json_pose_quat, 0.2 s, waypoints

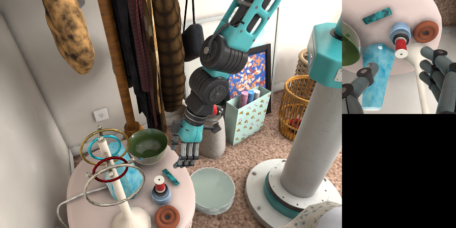R 449 469 695, 28 26 -92, -68 74 0, 54, tips 0 -35 122, 19 34 123, 0 34 123, -19 34 123. Camera 268 878 1211, 33 -70 -63, -92 -38 -6
{"arm": {"position": [0.449, 0.469, 0.695], "rotation": [0.181, -0.355, 0.914, 0.071], "gripper": 0.054, "thumb": [0.000, -0.035, 0.122], "index": [0.019, 0.034, 0.123], "middle": [0.000, 0.034, 0.123], "ring": [-0.019, 0.034, 0.123]}}

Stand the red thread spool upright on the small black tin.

{"arm": {"position": [0.438, 0.457, 0.713], "rotation": [0.178, -0.355, 0.915, 0.070], "gripper": 0.063, "thumb": [0.000, -0.040, 0.122], "index": [0.019, 0.039, 0.123], "middle": [0.000, 0.039, 0.123], "ring": [-0.019, 0.038, 0.123]}}
